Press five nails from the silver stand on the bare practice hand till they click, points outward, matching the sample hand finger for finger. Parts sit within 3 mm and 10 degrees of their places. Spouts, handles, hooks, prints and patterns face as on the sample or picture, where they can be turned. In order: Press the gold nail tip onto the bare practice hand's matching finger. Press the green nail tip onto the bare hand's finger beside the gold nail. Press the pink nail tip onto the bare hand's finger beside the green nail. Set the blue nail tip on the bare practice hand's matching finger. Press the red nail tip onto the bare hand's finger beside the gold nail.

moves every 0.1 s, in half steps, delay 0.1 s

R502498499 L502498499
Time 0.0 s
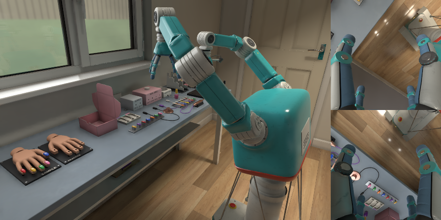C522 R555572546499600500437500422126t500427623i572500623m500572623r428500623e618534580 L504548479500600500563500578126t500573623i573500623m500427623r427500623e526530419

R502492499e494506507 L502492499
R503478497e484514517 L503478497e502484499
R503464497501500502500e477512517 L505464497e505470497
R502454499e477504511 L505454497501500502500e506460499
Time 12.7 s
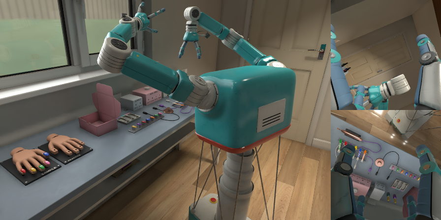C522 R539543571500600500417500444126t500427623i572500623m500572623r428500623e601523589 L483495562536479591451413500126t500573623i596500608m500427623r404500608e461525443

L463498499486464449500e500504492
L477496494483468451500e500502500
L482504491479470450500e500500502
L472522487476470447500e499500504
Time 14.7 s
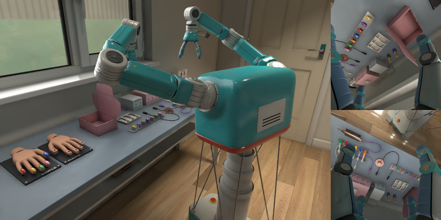C522 R539543571500600500417500444126t500427623i572500623m500572623r428500623e601523589 L457556518480594526436508424126t500573623i596500608m500427623r404500608e459533437

L510508465482494489500e496510501
L509506471485494492500
L507502479489496495500
L505500487
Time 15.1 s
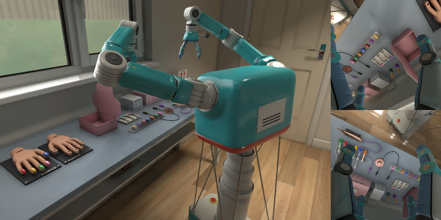C522 R539543571500600500417500444126t500427623i572500623m500572623r428500623e601523589 L460559509488599511441502420126t500573623i596500608m500427623r404500608e458535437

L501498494498500500500
hold
hold
hold
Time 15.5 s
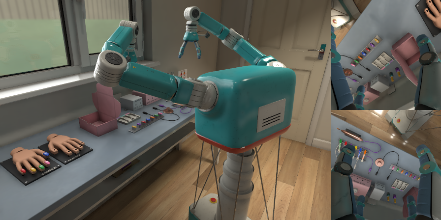C522 R539543571500600500417500444126t500427623i572500623m500572623r428500623e601523589 L460559508488599508441500419126t500573623i596500608m500427623r404500608e458535437

hold
L502496499
L502494499
hold
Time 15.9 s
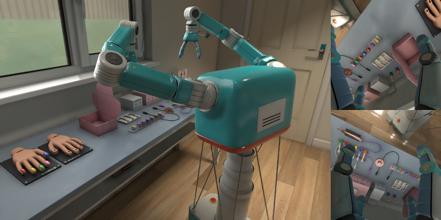C522 R539543571500600500417500444126t500427623i572500623m500572623r428500623e601523589 L460559508488599508441500419126t500573623i596500608m500427623r404500608e458535437

hold
R506496499 L502500499t500498500m500502500
R515496499e517492506 L504502499t500490500m500510500
R534498502e540480514 L504506501t500488500m500512500
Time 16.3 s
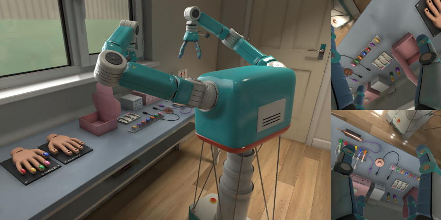C522 R539543571500600501417500444126t500427623i572500623m500572623r428500623e602523589 L460559508488599508441500419126t500572623i596500608m500428623r404500608e458535437

R559498504e567470520 L505510503t500489500m500511500
R586498509e597460524 L509514506t500492500m500511500
R607496509e621452517 L511516507t500494500m500511500
R619496510e629466513 L511520507t500495500m500511500
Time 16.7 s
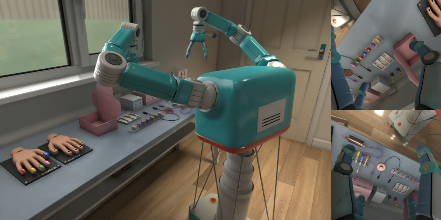C522 R551543573499600501417500444126t500427623i572500623m500572623r428500623e616516593 L461562509489599508441500419104t500559624i596500608m500441624r404500608e458535437

R621498511e622492515 L511526507t500495500m500511500
R608498512e603508515 L510530511t500494500m500511500
R590498510e584510508 L510530511t500493500m500511500
R563498505 L510534509t500492500m500512500
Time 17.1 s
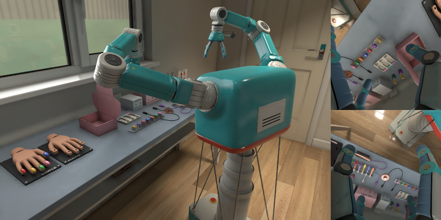C522 R577543576499600501417499444126t500427623i572500623m500572623r428500623e643513596 L463568511488599508441500419084t500552624i596500608m500454624r404500608e457536438

R537496501 L510538511t500492500m500512500
R516496502 L510540511t500492500m500513500
L510540511t500489500m500513500
L508540510t500488500m500513500
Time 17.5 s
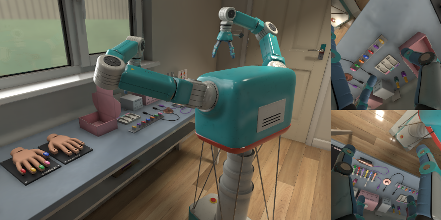C522 R586543577499600501417500444126t500427623i572500623m500572623r428500623e652514597 L466577513488599508441500419061t500542624i596500608m500468624r404500608e456538440

R500498498 L508542510t500487499m500506499
L506544510t500487499m500507499
L504542509t500487500
L504542507t500497499m500506498
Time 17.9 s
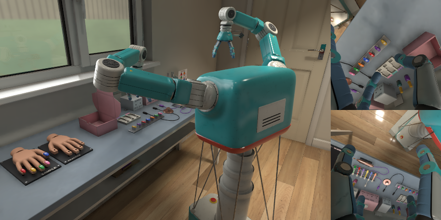C522 R586543577499600501417500444126t500427623i572500623m500572623r428500623e652514597 L467587516489599508441500419036t500527623i596500608m500479623r404500608e455541442

L502544507t500487494i499500501m500522489r503500503
L498544508t500497500i501500500m500501500r500500501
L497542505t500486495i499500501m500515492r503500502
L497540505t500504503i501500500m500490505r499500499
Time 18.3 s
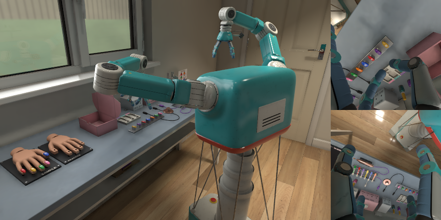C522 R586543577499600501417500444126t500427623i572500623m500572623r428500623e652514597 L467597518489599508441500419010t500516620i596500608m500492618r404500609e454545444

L495538503t500498499i499500501m500502499r499500499
L493536502t500506503i501500500m500489505
L493534502t500502502m500493503r497500497
L493532502r497500497
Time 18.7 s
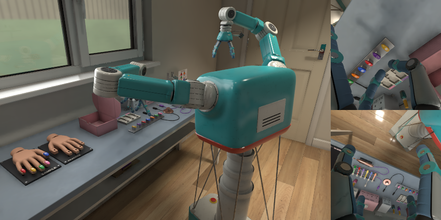C522 R586543577499600501417500444126t500427623i572500623m500572623r428500623e652514597 L466606519489599508441500419012t500515621i596500608m500489620r406500611e453549445

L493528502t500501501
L494526501r498500498
L494522501
L494516499
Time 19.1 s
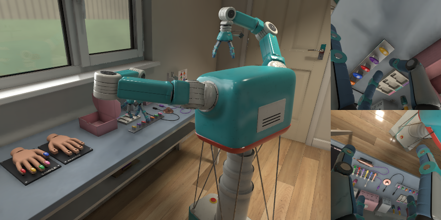C522 R586543577499600501417500444126t500427623i572500623m500572623r428500623e652514597 L464613520489599508441500419021t500517623i595500610m500483623r406500611e452552445

L496512499e500496500
L498508500r498500498e500494500
L498502500500500500500e500504502
Le500506502
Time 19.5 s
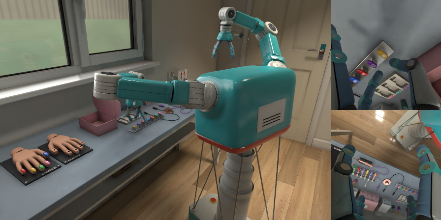C522 R586543577499600501417500444126t500427623i572500623m500572623r428500623e652514597 L463616520489599509441500419021t500517623i595500610m500483623r407500611e452552446

Lr498500498
hold
Lr498500498
Lr498500498
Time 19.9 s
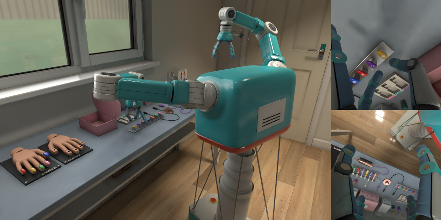C522 R586543577499600501417500444126t500427623i572500623m500572623r428500623e652514597 L463617520489599508441500419021t500517623i595500610m500483623r408500612e452552446

Lr498500498
hold
hold
R500496498 Lr496500497
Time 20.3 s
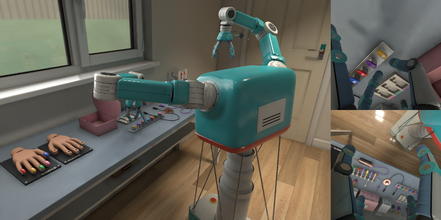C522 R586543577499600501417500444126t500427623i572500623m500572623r428500623e652514597 L463617520489599508441500419021t500517623i595500610m500483623r410500614e452552446

R503494497
hold
Lr497500497
Lr497500497
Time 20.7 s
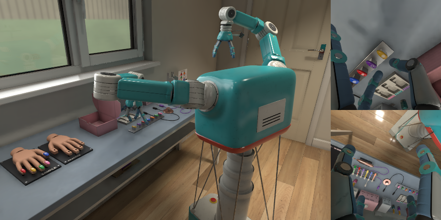C522 R586542576499600501417500444126t500427623i572500623m500572623r428500623e652514597 L463617520489599508441500419021t500517623i595500610m500483623r407500611e452552446

Lr497500497
L500498498r498500498
L502500499
L502508499500502500500
